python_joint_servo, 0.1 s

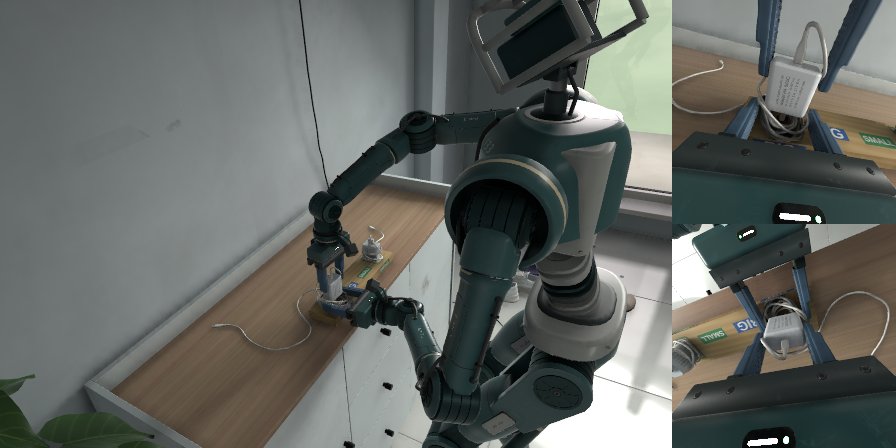R joints 87 -14 -113 59 98 -69 77, 462 122 93, 2 0 -100, 10 100 0, 52. L joints 2 26 -54 99 -73 -53 -82, 456 122 38, 99 0 -12, 0 -100 0, 66. Torso joints 399. Base. Camera -104 895 809, 49 -71 -50, -84 -53 -8
right.servo_j([1.526, -0.238, -1.975, 1.025, 1.719, -1.210, 1.346])
right.gripper.move(0.052)
left.servo_j([0.031, 0.460, -0.942, 1.735, -1.266, -0.920, -1.428])
left.gripper.move(0.066)
torso.move(0.399)
base.move(0.000, 0.000, 0.000)

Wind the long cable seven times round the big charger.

right.servo_j([1.520, -0.239, -1.972, 1.013, 1.720, -1.210, 1.044])
right.gripper.move(0.044)
left.servo_j([0.032, 0.457, -0.943, 1.726, -1.272, -0.919, -1.421])
torso.move(0.401)
